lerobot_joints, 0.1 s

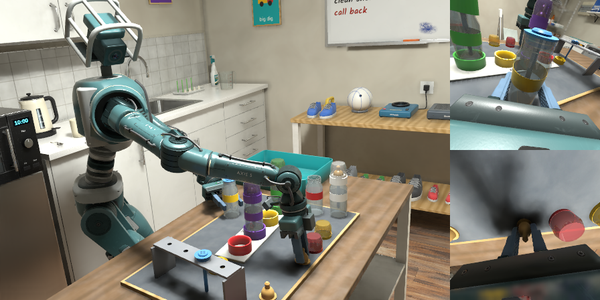R joints 57 64 -62 39 79 -71 18, 453 -678 835, 10 -11 -99, 72 70 -1, 24. L joints 45 -12 -92 64 -33 -2 -99, 362 -339 856, 19 -96 -19, -98 -20 2, 51. Torso joints 402. Base. Camera 50 -1553 1421, 23 93 -29, 96 -26 -8
{"right_j1.pos": 57.3, "right_j2.pos": 64.0, "right_j3.pos": -61.5, "right_j4.pos": 38.6, "right_j5.pos": 79.5, "right_j6.pos": -70.6, "right_j7.pos": 18.5, "right_grip.pos": 22, "left_j1.pos": 45.2, "left_j2.pos": -11.6, "left_j3.pos": -91.5, "left_j4.pos": 64.4, "left_j5.pos": -32.7, "left_j6.pos": -2.1, "left_j7.pos": -99.4, "left_grip.pos": 46, "t1.pos": 402.3, "forward.pos": 0.0, "left.pos": 0.0, "turn_left.pos": 0.0}

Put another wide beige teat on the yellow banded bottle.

{"right_j1.pos": 59.6, "right_j2.pos": 66.9, "right_j3.pos": -60.7, "right_j4.pos": 43.1, "right_j5.pos": 79.0, "right_j6.pos": -74.3, "right_j7.pos": 14.6, "right_grip.pos": 20, "left_j1.pos": 45.0, "left_j2.pos": -11.7, "left_j3.pos": -91.3, "left_j4.pos": 64.1, "left_j5.pos": -32.8, "left_j6.pos": -1.9, "left_j7.pos": -99.5, "left_grip.pos": 42, "t1.pos": 402.3, "forward.pos": 0.0, "left.pos": 0.2, "turn_left.pos": 0.0}
